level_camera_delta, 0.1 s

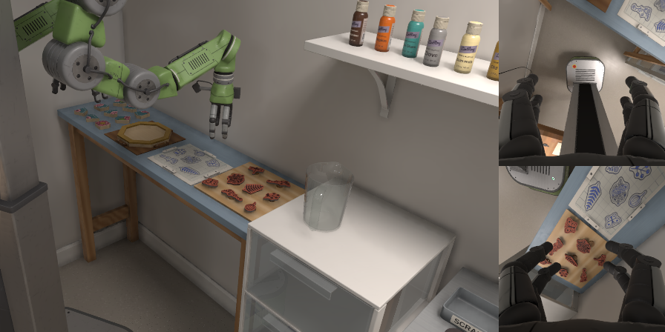R -46 591 1334, 0 100 0, 8 0 100, 78, tips 18 -51 147, 18 43 145, -18 43 145, -18 -43 145. L -472 511 1350, 0 100 0, 94 0 -33, 126, tips 18 74 147, 18 -74 147, -18 -74 147, -18 74 147. Base. Camera 784, 3 47 88, 100 -7 0

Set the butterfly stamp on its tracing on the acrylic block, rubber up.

R499503486500528500482t500509498i500488486m500488486r500512486 L500500500 B500500500
